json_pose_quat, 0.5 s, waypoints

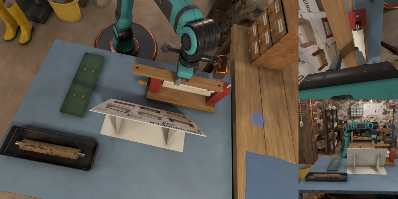R 615 435 252, 0 0 -100, -100 -6 0, 40. Camera 966 345 805, -38 0 -93, -25 96 10
{"arm": {"position": [0.615, 0.435, 0.252], "rotation": [0.002, -0.728, 0.685, 0.000], "gripper": 0.040}}

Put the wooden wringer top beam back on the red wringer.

{"arm": {"position": [0.565, 0.505, 0.248], "gripper": 0.030}}
